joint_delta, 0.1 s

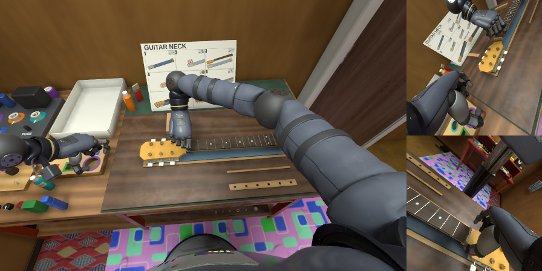R joints 73 3 -87 53 105 -103 -124, 490 -10 944, 0 0 -100, -100 7 0, 36, tips 15 12 125, 15 82 125, 7 43 75, -10 40 66, -22 39 60. L joints 69 82 -88 123 74 -40 5, 435 283 993, 0 1 -100, -77 63 1, 37, tips 15 -11 113, 15 -82 113, 7 -44 74, -10 -40 66, -22 -39 60. Torso joints 789. Base. Head -9 54. Camera 122 -11 1492, 58 -9 -81, -16 -99 0

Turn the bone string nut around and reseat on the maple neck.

R491497498492493507493501t500500500i500500500m500500500r500500500l500500500 L500500500500500500500499t499500500i499500500m500500499r500500499l500500500 B500500500
